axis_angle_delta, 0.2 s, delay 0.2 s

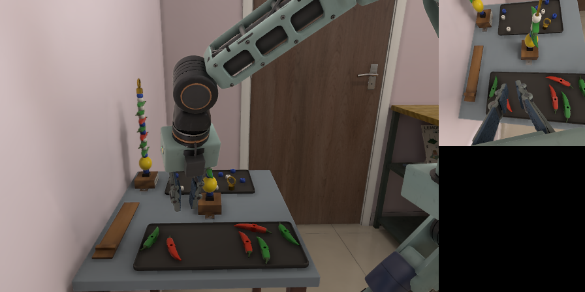R 605 -84 865, 8 -42 -90, -98 -20 1, 22. Camera 598 501 1170, -10 -95 -30, -99 11 0

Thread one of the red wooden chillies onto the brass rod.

position: 3.1 3.0 -4.7; rotation: 0.39 -0.82 0.41 0.5
